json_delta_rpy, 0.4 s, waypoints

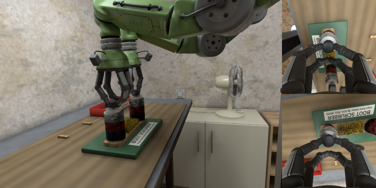R 436 -55 148, 0 0 -100, 10 99 0, 21, tips 19 -19 145, 18 18 145, -18 4 142, -18 -5 142. L 418 107 148, 0 0 -100, 99 -11 0, 21, tips 20 17 146, 18 -21 146, -18 -5 141, -18 5 141. Base. Camera 151 604 267, 34 -92 -18, -94 -34 -6

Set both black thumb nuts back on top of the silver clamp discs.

{"right": {"position": {"x": -8.6, "y": -13.3, "z": -0.7}, "rotation": {"roll": 0.1, "pitch": 0.2, "yaw": -55.9}, "grip": 0.05, "thumb": {"thumb_x": -0.5, "thumb_y": 36.0, "thumb_z": -21.1}, "index": {"index_x": -2.0, "index_y": -51.0, "index_z": -38.0}, "middle": {"middle_x": 0.0, "middle_y": -39.0, "middle_z": -32.0}, "ring": {"ring_x": 0.0, "ring_y": 39.0, "ring_z": -32.0}}, "left": {"position": {"x": -14.8, "y": 8.1, "z": -1.5}, "rotation": {"roll": 0.1, "pitch": 0.0, "yaw": -54.3}, "grip": 0.05, "thumb": {"thumb_x": -1.2, "thumb_y": -23.9, "thumb_z": -11.0}, "index": {"index_x": -2.0, "index_y": 36.1, "index_z": -18.0}, "middle": {"middle_x": 0.0, "middle_y": 18.0, "middle_z": -10.0}, "ring": {"ring_x": 0.0, "ring_y": -19.0, "ring_z": -11.1}}, "base": {"forward": 0.1, "left": 0.0, "turn_left": 0.0}}
